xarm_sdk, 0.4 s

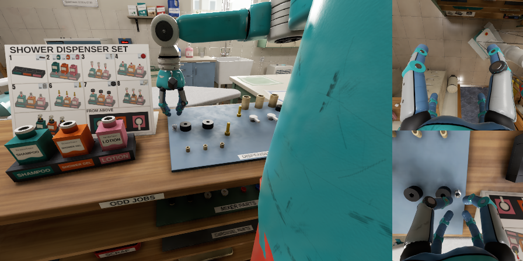R 430 -429 83, 0 0 -100, 100 -2 0, 29, tips 0 -21 123, 22 0 123, 0 21 123, -21 0 123. L 436 285 323, 0 0 -100, 0 -100 0, 126, tips 0 73 123, 73 0 123, 0 -73 123, -73 0 123. Base. Head -58 31. Camera 124 -77 285, 45 -73 -52, -85 -53 0
right.set_servo_cartesian([430.0, -428.9, 83.3, -179.9, 0.2, 88.7])
right.set_gripper_position(197)
right.move_thumb(0.0, -21.3, 123.1)
right.move_index(21.6, 0.0, 123.1)
right.move_middle(0.0, 21.3, 123.4)
right.move_ring(-21.4, 0.0, 123.3)
left.set_servo_cartesian([436.0, 285.0, 322.8, -180.0, 0.1, 0.0])
left.set_gripper_position(850)
left.move_thumb(0.0, 72.7, 123.1)
left.move_index(72.8, 0.0, 123.1)
left.move_middle(0.0, -72.8, 123.1)
left.move_ring(-72.8, 0.0, 123.1)
base.move(0.0, 0.0, 0.0)
head.move(-58.0, 31.0)

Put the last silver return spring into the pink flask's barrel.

right.set_servo_cartesian([430.6, -428.4, 64.3, -180.0, 0.2, 88.7])
right.move_thumb(0.0, -21.1, 123.0)
right.move_index(21.0, 0.0, 123.0)
right.move_middle(0.0, 21.4, 123.4)
right.move_ring(-21.5, 0.0, 123.3)
left.set_servo_cartesian([435.9, 285.1, 322.9, -180.0, 0.1, 0.0])
base.move(-0.2, -0.1, 0.0)
